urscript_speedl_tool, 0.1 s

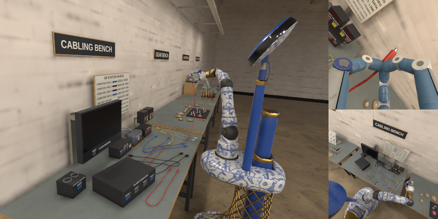R 235 160 1824, -93 29 24, 9 -45 89, 0, tips 0 -9 133, 5 3 130, -7 6 134. Base. Camera 702, 1 24 97, 100 -6 0

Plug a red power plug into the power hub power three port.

speedl(in_tool([-0.144, -0.025, 0.186, 0.08, -0.27, 0.02]), a=5)
rq_move(213)
set_thumb([0.000, 0.000, 0.000])
set_index([0.000, 0.000, 0.000])
set_middle([0.000, 0.000, 0.000])
set_base([0.000, 0.000, 0.00])
